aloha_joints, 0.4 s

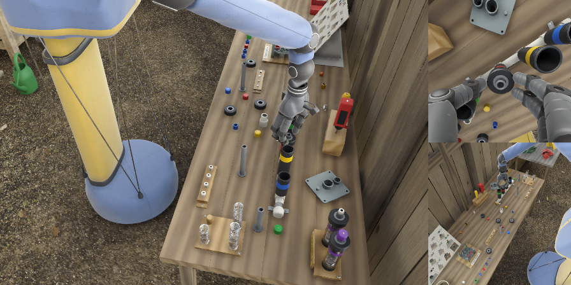R joints 102 41 -130 88 -58 9 -94, 832 -391 161, 1 0 -100, -64 -77 -1, 46, tips 0 -35 177, 15 34 178, -15 33 178. Torso joints 868. Base. Camera 720 -1337 1019, -11 70 -70, 99 16 0
[1.773, 0.721, -2.266, 1.533, -1.008, 0.154, -1.639, 0.30, 0.000, -0.035, 0.177, 0.015, 0.034, 0.178, -0.015, 0.033, 0.178, 0.868, 0.000, 0.000, 0.000]

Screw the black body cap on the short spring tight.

[1.817, 0.694, -2.354, 1.542, -0.945, 0.189, -2.327, 0.30, 0.000, -0.035, 0.177, 0.015, 0.033, 0.179, -0.015, 0.033, 0.178, 0.867, 0.000, 0.000, 0.000]
